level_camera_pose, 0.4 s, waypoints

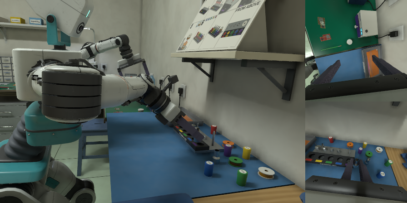R 163 253 641, 74 64 18, 23 0 -97, 22. L -76 157 1154, 36 93 9, 90 -37 21, 128. Base. Camera 326, 1 21 98, 100 -4 0
R541563410574564518523500403022 L481539538536593509590463521128 B500500500

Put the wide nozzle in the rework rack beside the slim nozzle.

R543562429574564518523500403016 L481539539536593508590463521128
